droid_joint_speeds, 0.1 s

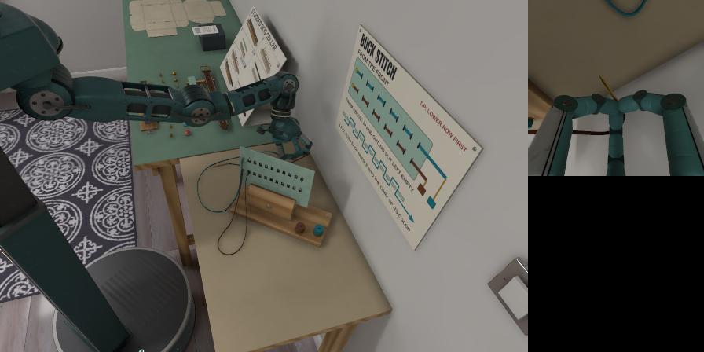R joints 30 62 37 -24 -112 -10, 575 -384 73, 24 -46 -86, 90 -24 38, 0, tips 0 -4 137, 10 6 137, -7 4 137. Torso joints 581. Base. Camera -194 -753 889, 56 37 -74, 59 -81 4

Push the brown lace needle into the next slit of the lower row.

[-0.05, -0.06, 0.08, -0.77, 0.01, -1.17, 0.97, 0.000, 0.000, 0.000, 0.000, 0.000, 0.000, 0.000, 0.000, 0.000, 0.000, 0.000, 0.000, 0.00]
